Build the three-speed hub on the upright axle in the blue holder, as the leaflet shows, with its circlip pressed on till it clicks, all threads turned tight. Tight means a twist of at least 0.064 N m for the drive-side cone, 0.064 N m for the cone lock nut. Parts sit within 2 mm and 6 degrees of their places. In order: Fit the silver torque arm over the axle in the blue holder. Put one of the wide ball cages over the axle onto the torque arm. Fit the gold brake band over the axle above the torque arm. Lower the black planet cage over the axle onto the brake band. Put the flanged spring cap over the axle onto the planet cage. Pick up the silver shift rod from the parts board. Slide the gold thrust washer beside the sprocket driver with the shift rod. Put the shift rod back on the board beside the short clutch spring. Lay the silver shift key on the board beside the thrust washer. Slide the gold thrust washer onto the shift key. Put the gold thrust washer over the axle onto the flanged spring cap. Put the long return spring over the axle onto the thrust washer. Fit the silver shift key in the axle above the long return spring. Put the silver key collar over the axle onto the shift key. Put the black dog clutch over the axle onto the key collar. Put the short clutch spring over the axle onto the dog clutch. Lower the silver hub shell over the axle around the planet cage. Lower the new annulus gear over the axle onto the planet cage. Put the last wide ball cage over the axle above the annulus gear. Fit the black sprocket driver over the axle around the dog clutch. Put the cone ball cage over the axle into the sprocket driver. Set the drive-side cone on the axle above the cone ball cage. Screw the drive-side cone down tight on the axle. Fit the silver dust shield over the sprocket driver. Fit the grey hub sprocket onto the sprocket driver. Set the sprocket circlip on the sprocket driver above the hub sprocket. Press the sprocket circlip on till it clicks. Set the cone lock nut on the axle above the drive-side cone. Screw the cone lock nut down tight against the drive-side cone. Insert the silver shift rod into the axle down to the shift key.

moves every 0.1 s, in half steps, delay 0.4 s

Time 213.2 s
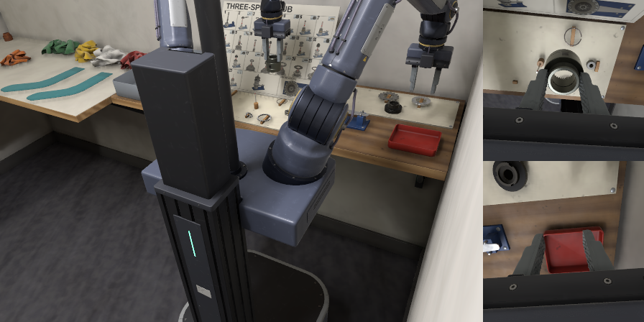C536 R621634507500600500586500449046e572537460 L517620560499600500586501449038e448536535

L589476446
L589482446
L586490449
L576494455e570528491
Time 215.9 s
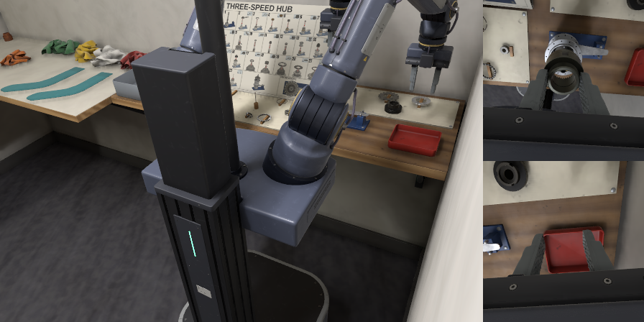C536 R621634507500600500586500449046e571536460 L563613530500600500586500449038e485544530

L496544500
L497534499
L497526499
L497526499
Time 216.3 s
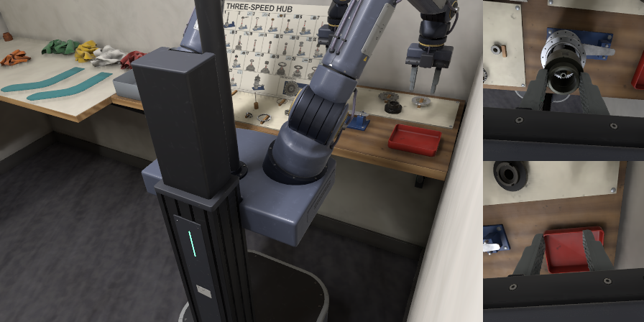C536 R621634507500600500586500449046e571536460 L562623528500600500586500449038e485545531

L496524500
L497522499
L497516499
L497510499
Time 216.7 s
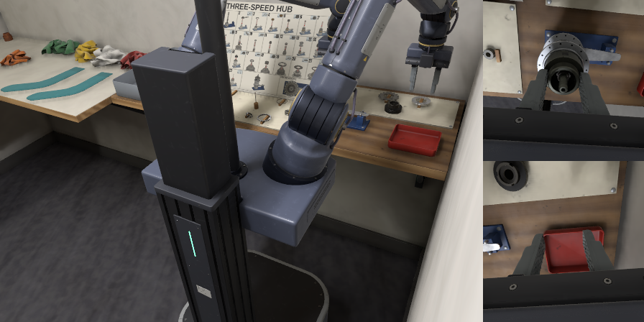C536 R621634507500600500586500449046e571536460 L562631528500600500586500449038e487546532

hold
hold
hold
L497498499500500500510
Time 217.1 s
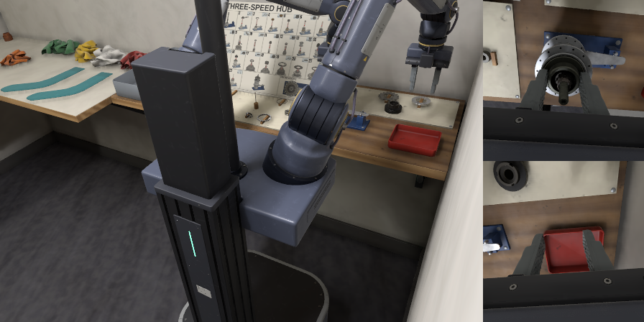C536 R621634507500600500586500449046e571536460 L562635528500600500586500449038e489548532

L497498499500500500509
hold
hold
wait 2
L497496499
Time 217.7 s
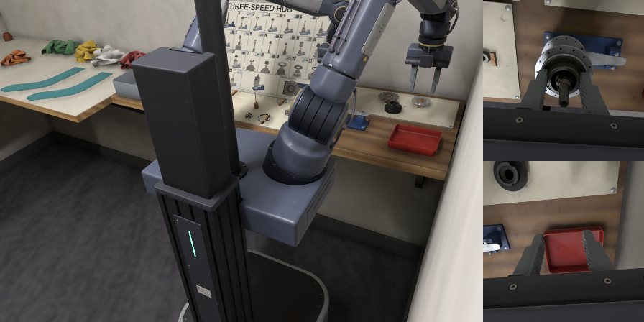C536 R621634507500600500586500449046e571536460 L562636528500600500586500449045e489548532

L497488499
L497472499
L497454499
L494440501502502499514
L485436501500504500500
